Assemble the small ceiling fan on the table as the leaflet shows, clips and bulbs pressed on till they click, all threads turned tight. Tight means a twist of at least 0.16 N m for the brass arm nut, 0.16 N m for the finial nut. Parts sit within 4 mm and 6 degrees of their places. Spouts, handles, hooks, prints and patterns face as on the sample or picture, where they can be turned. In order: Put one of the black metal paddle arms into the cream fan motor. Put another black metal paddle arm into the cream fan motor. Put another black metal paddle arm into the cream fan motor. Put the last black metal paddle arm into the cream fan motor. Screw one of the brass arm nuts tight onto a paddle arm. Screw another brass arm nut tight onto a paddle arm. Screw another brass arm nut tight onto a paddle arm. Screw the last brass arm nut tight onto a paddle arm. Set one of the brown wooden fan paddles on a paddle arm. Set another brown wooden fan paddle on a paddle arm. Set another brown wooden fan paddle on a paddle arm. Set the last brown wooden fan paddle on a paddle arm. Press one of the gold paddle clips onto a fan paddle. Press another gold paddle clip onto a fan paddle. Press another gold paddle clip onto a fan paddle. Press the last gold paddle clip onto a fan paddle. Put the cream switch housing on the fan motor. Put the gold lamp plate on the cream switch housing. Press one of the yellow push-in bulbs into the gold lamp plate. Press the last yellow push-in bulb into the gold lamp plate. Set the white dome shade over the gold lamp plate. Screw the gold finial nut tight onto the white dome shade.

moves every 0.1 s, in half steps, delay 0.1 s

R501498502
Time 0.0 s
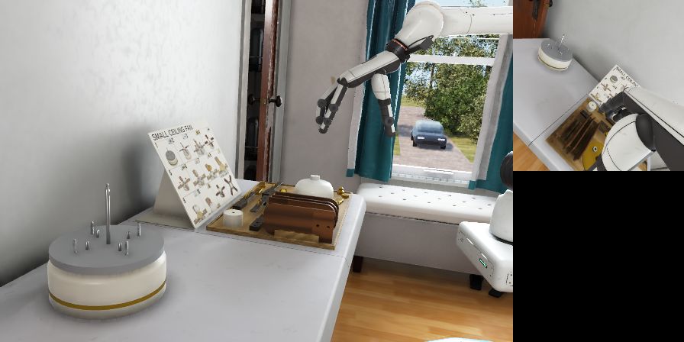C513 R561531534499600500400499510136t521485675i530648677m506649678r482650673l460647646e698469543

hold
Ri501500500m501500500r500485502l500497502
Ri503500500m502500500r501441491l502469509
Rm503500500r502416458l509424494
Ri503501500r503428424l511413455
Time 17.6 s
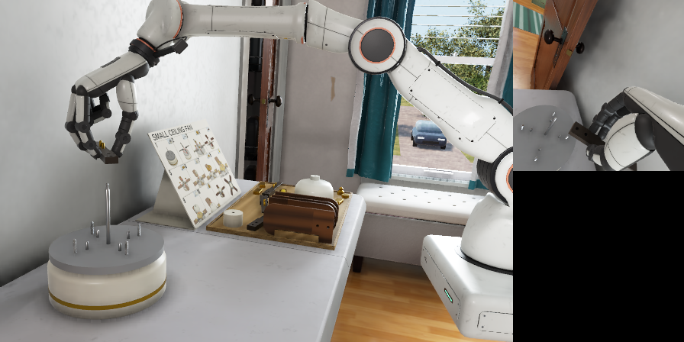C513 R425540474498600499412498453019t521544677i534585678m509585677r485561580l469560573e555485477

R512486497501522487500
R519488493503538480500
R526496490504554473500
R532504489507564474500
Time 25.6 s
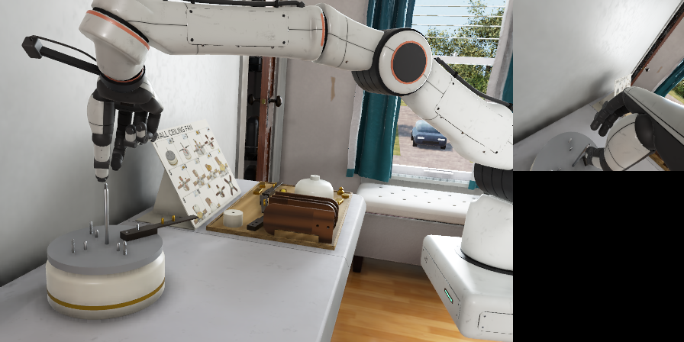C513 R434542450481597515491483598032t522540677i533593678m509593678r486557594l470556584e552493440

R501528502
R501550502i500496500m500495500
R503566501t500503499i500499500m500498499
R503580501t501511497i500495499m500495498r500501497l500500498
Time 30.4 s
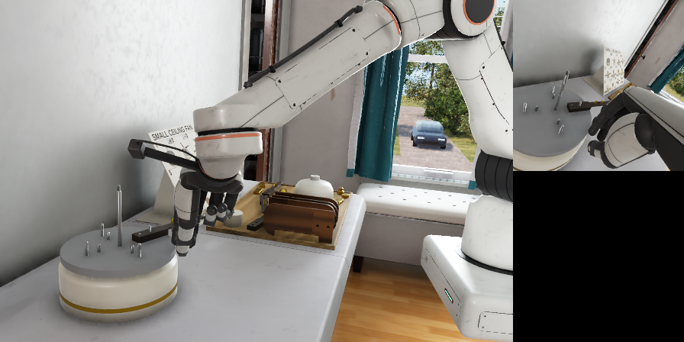C513 R471573442480597515491483598007t521552676i534580678m509581678r486557594l470556585e573470440

R553498492
R545498493
R535498495
R521498498
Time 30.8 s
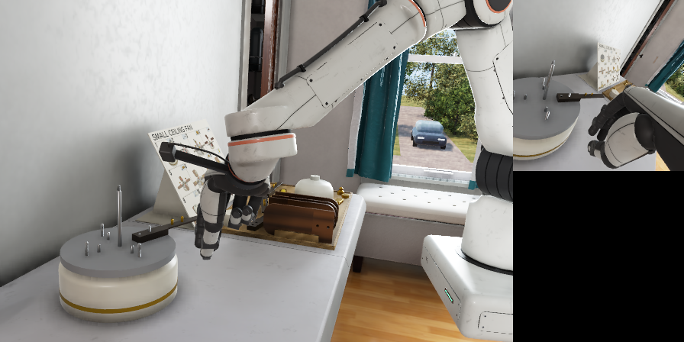C513 R481573440480597515491483598007t521552676i534580678m509581678r486557594l470556585e580466440

hold
hold
hold
R499498503t500494500i500506500m500505500
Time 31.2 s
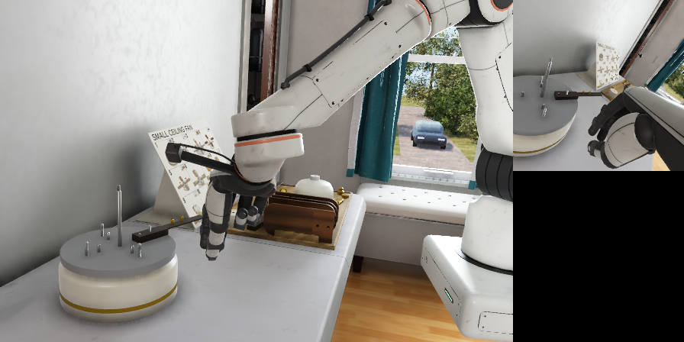C513 R483573440481597515491483598007t521552676i534580678m509581678r486557594l470556585e581465441

R494498502i500507500m500506500
R491498504
R491498504
R493498503
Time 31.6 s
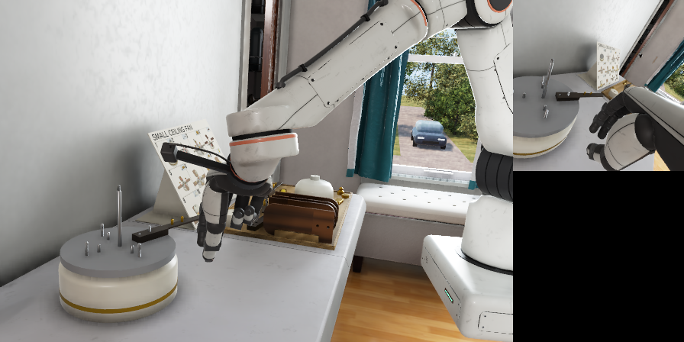C513 R481573440481597515491483598019t521546676i534587678m509587678r486557594l470556585e580466440

R495498504
R497498503
hold
hold
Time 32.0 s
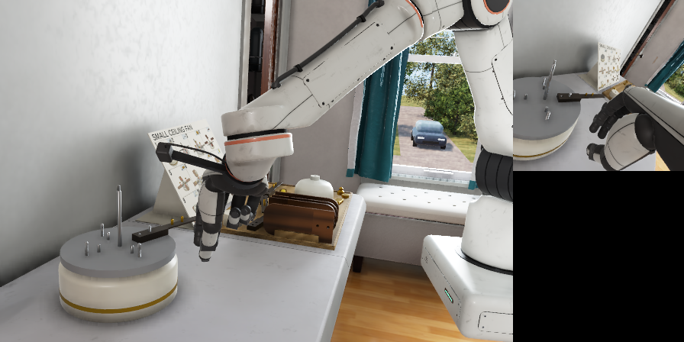C513 R480574440481597515491483598019t521546676i534587678m509587678r486557594l470556585e579466440

hold
R501478502
R497456503496498495500
R486428508487492484500
R471414514479484469500
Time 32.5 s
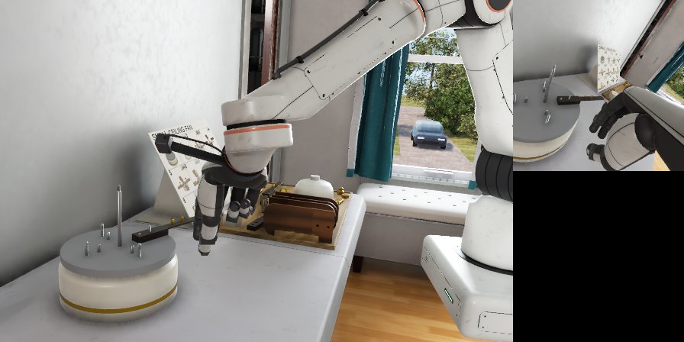C513 R479569440482597514490484598019t521546676i534587678m509587678r486557594l470556585e581465441

R459414516468476463500
R455432518462470463500
R451442522456462470500
R447450523452454476500
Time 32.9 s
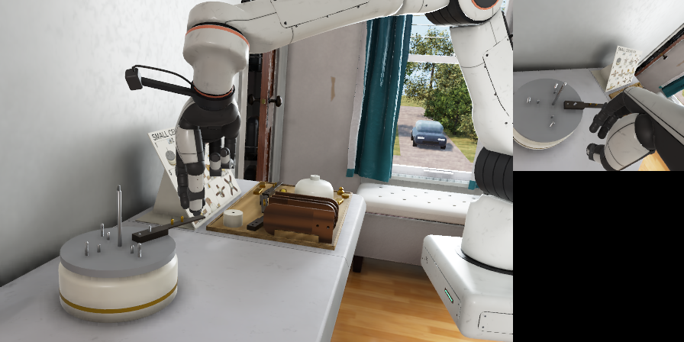C513 R473553442506600493474509596020t521546676i534587678m509587678r486557594l470556585e578465449

R447458523448450488500
R444466522447448502500
R444470522450446520500
R444474522456448535500
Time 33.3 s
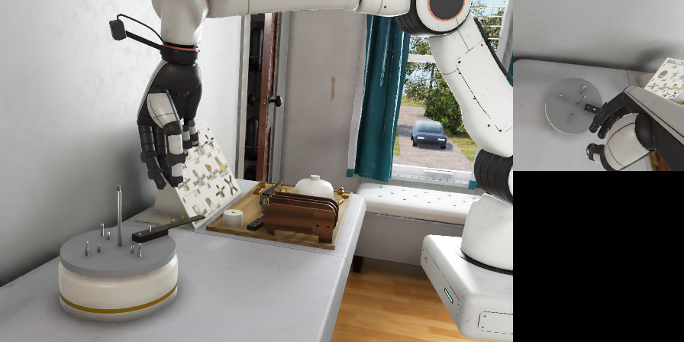C513 R462543445526589464445545570020t521546676i534587678m509587678r486557594l470556585e571469459

R448478521464454546500
R453484516474462555500
R458490514484470558500
R463500515493480559500
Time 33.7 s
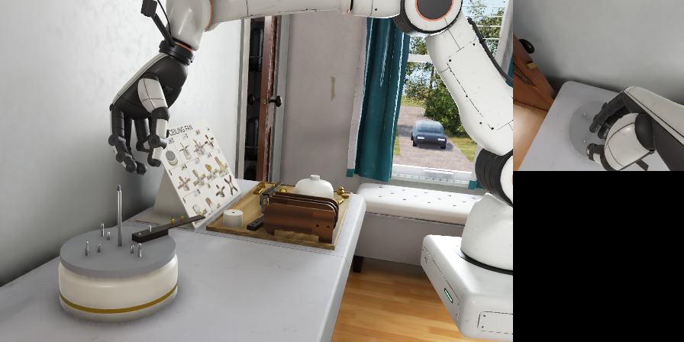C513 R450538448518585451412537531020t521546676i534587678m509587678r486557594l470556585e573466467

R470508512499488552500
R481514507502496538500
R491516506502502523500
hold
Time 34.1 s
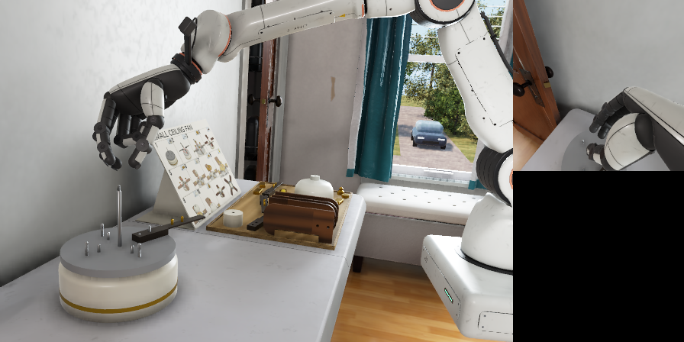C513 R441539450494587450402503518020t521546676i534587678m509587678r486557594l470556585e579463469

hold
hold
R502500499
hold
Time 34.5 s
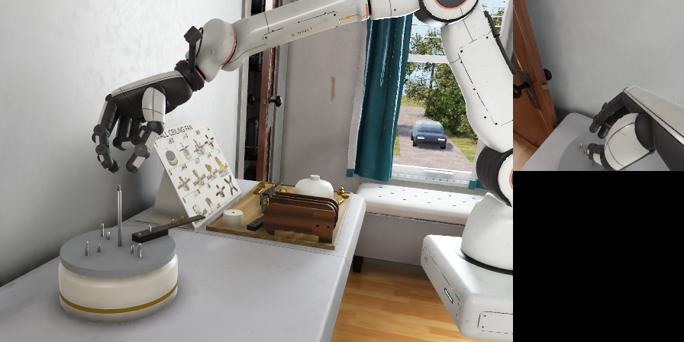C513 R441541451489586451402499520020t521546676i534587678m509587678r486557594l470556585e580462469

hold
R502500499
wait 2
R502498499
hold
R503502501
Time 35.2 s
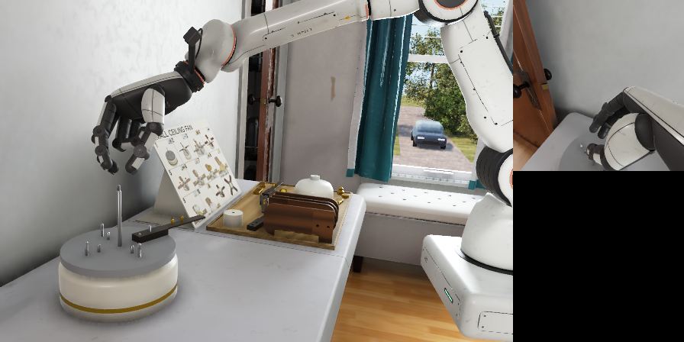C513 R441541450489586451402499520020t521546676i534587678m509587678r486557594l470556585e580462469

R503514501
R503532501
R503552501
R503568501
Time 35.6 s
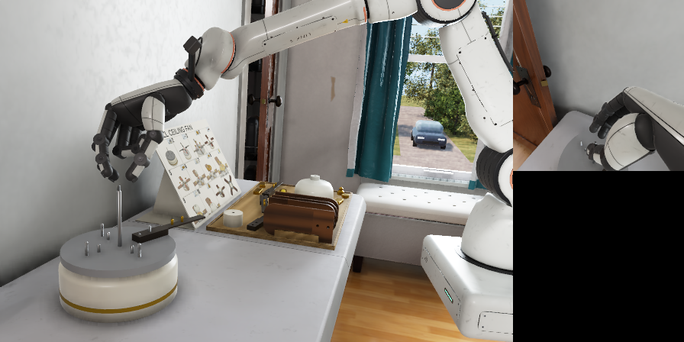C513 R441546450490587451402499520020t521546676i534587678m509587678r486557594l470556585e579463469

R503580501
R503580501
R503578501
R501562502
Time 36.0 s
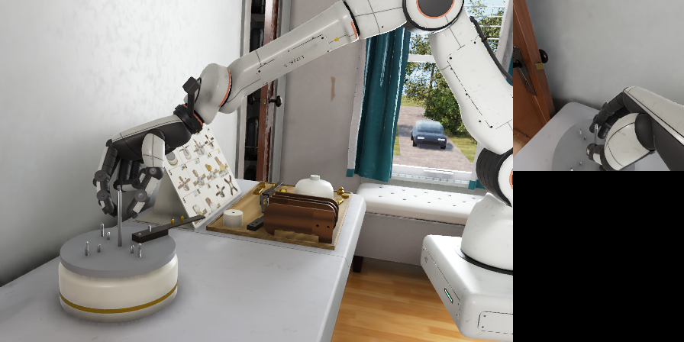C513 R441563450490586451402500519020t521546676i534587678m509587678r486557594l470556585e574466470

R503544501501500502500
R503526501
hold
R503502501
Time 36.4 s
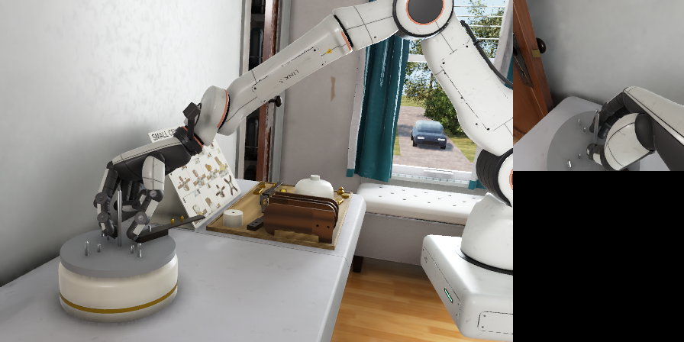C513 R441572450489586451402499519020t521546676i534587678m509587678r486557594l470556585e570469470

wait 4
R503496501
hold
hold
hold
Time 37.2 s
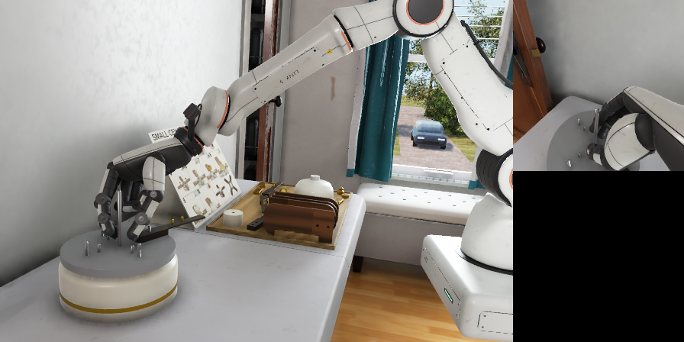C513 R441572450489587451402499519020t521546676i534587678m509587678r486557594l470556585e570469470

R508498499
R516498498
R520496496
R523496498
R526498496
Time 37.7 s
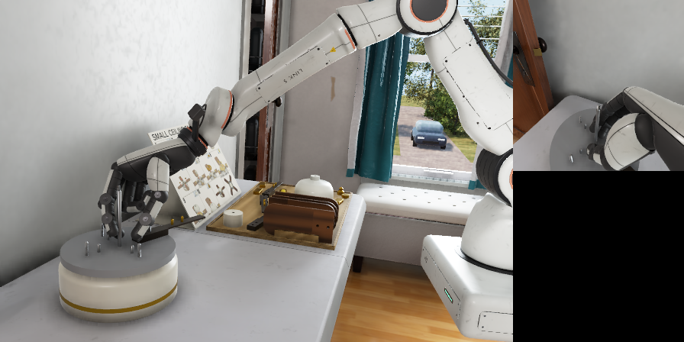C513 R443572450489587451402499519021t521546676i534589679m509588678r486557594l470556585e572467470

R528500495i499496498
R526500496i499494498m500495498
R522500496i499493498m500494497
R516500496i499493498m500493497
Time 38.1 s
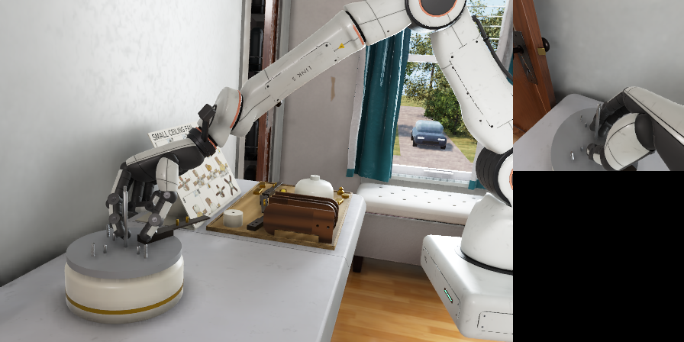C513 R447572449489587451402498520024t521546676i534591679m509591679r486557594l470556585e575465469

Ri499493498
Rm500495499
Ri499496499
R504498500m500496499
